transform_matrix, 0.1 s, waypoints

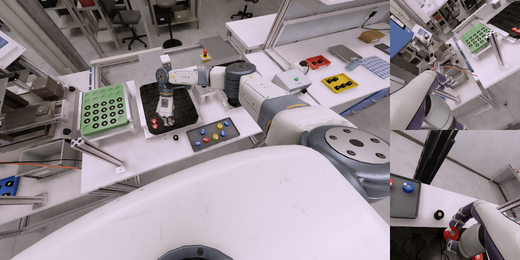R 511 -57 942, 0 -1 -100, -85 53 0, 22, tips 14 29 124, 23 66 125, 6 66 125, -10 43 56, -22 41 51. L 163 495 1257, 0 0 -100, -100 0 0, 96, tips 15 12 123, 21 -106 124, 4 -106 125, -13 -107 122, -28 -104 102. Base. Head -23 62. Camera 109 -25 1536, 44 -19 -88, -39 -92 0
right matrix: -0.532 -0.847 -0.004 0.511 -0.847 0.532 -0.007 -0.057 0.008 0.000 -1.000 0.942; gripper: 0.022; thumb: 0.014 0.029 0.124; index: 0.023 0.066 0.125; middle: 0.006 0.066 0.125; ring: -0.010 0.043 0.056; little: -0.022 0.041 0.051
left matrix: 0.001 -1.000 0.000 0.163 -1.000 -0.001 0.000 0.495 0.000 0.000 -1.000 1.257; gripper: 0.096; thumb: 0.015 0.012 0.123; index: 0.021 -0.106 0.124; middle: 0.004 -0.106 0.125; ring: -0.013 -0.107 0.122; little: -0.028 -0.104 0.102
base: 0.000 0.000 0.000
head: -0.404 1.078

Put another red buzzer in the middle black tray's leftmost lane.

right matrix: -0.884 -0.467 0.006 0.560 -0.467 0.884 -0.004 -0.008 -0.004 -0.006 -1.000 0.945; gripper: 0.008; thumb: 0.015 0.048 0.118; index: 0.022 0.056 0.122; middle: 0.005 0.056 0.121; ring: -0.010 0.042 0.056; little: -0.021 0.041 0.052
head: -0.401 1.077
